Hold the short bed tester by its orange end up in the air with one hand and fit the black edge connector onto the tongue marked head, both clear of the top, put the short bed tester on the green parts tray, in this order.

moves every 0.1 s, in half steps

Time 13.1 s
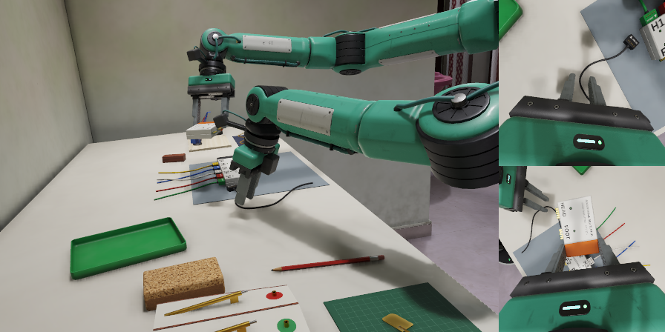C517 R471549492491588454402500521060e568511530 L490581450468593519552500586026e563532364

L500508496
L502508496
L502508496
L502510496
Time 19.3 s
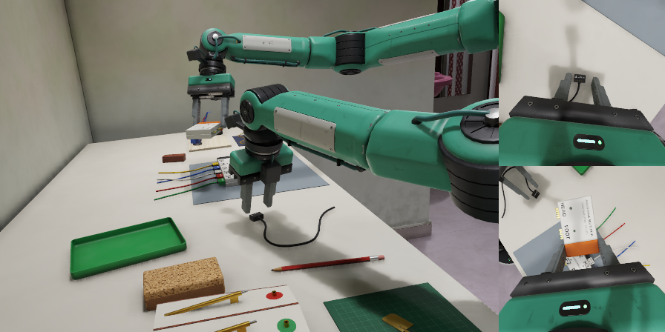C517 R471549492491588454402500521060e568511530 L497579435485594529588500547038e560534343

L501508494500494500500
L501508492500494500500
L501508494500496500500
L503508494500496500500
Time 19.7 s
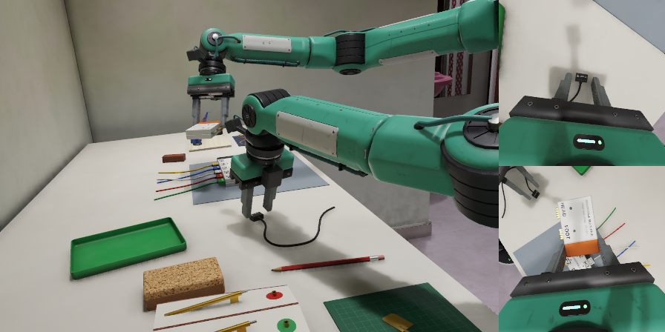C517 R471549492491588454402500521060e568511530 L497581434483594528586500550038e560535342

L502510496
L504510496
L504510496
L504508496
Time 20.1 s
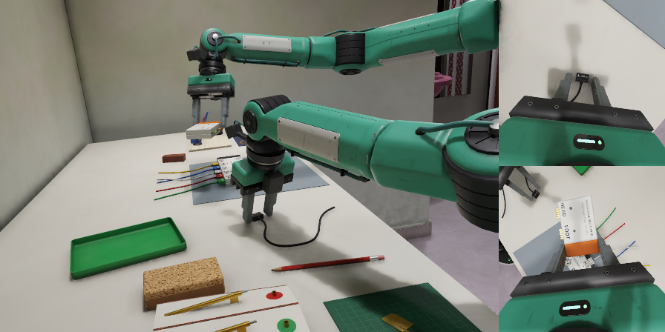C517 R471549492491588454402500521060e568511530 L497584434483594528586500551038e561536342

L502508496
L502498498
hold
hold
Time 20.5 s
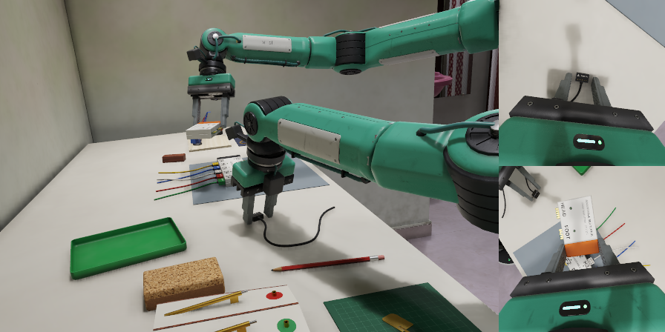C517 R471549492491588454402500521060e568511530 L497584434483594528586500551038e561536342

hold
hold
hold
L502498498500500500462
hold
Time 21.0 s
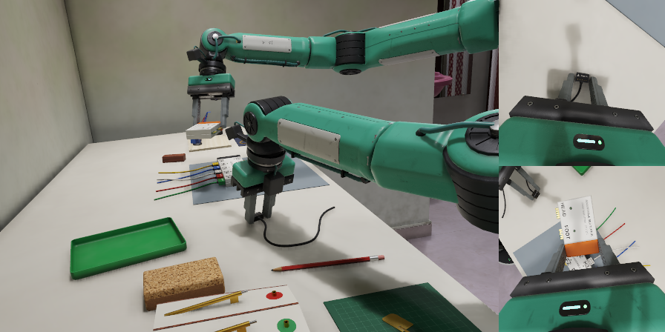C517 R471549492491588454402500521060e568511530 L497584434483595528586500551023e561536342

hold
hold
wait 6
R505496484500504500500 L502490500
R511496469502510502500 L502480500
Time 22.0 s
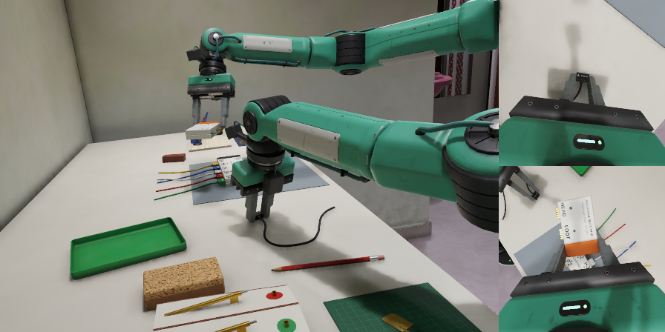C517 R471549490490588454403500523060e569511530 L497583434483595528586500551023e561536342

R517494441504520502500 L502460498
R523494418504530502500 L501440494502496502500
R529494392506538504500 L493418483504488502500
R532492382505542506500 L484406473506478503500
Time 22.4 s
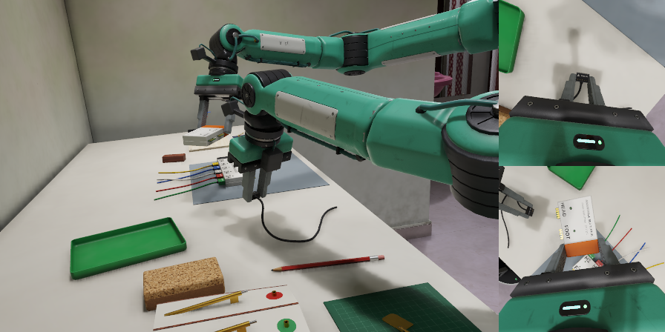C517 R476548472477590462410496544060e572512533 L496570432481594529583500556023e559531340

R532492386503538506500 L475402464508470503500
R527492398504534504500 L467404463510464503500
R520496427502526504500 L462422477510468503500
R514496455502516502500 L462446497506478503500
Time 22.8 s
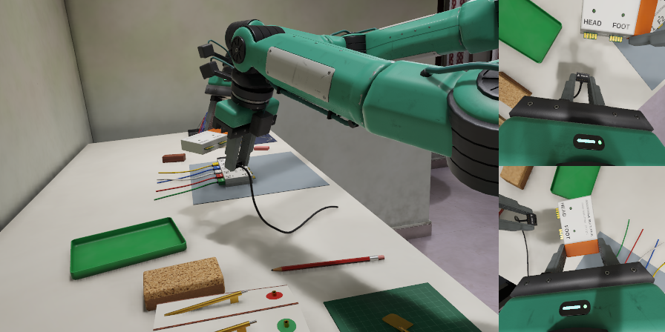C517 R481548454466589471423492563060e569512531 L488553426473592529568497573023e557523335

R508498481500508500500 L465468513
L472484520
L483494513
L492496505
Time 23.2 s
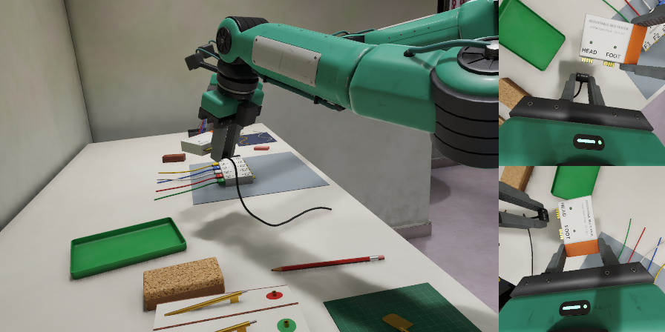C517 R481548453466590471424492564060e568512530 L483550429471592528566497575023e556519342

hold
L502496500502500500500
hold
L502498498
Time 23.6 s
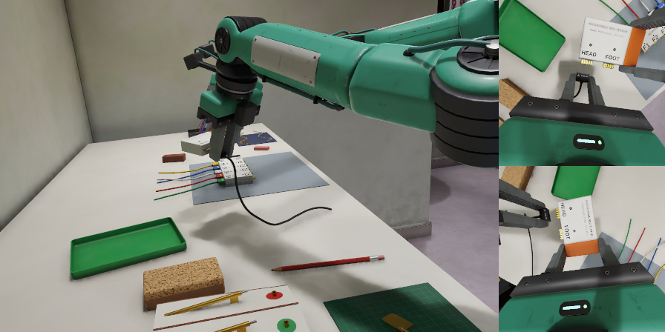C517 R481548453466590471424492564060e568512530 L482550430471591529566497575023e556519342

hold
hold
hold
L502496502
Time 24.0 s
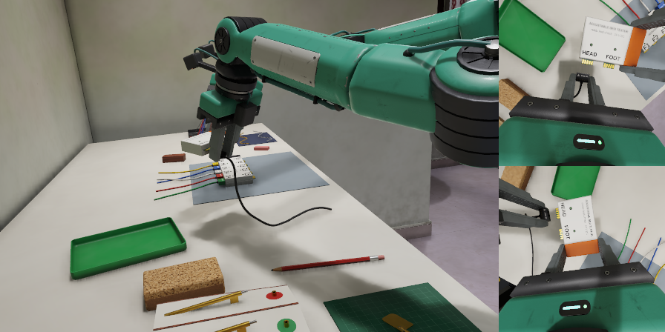C517 R481548453466590471424492564060e568512530 L482550430471591529566497575023e556519342

L497492506
L495490512498498502500
L493488511
L495490510
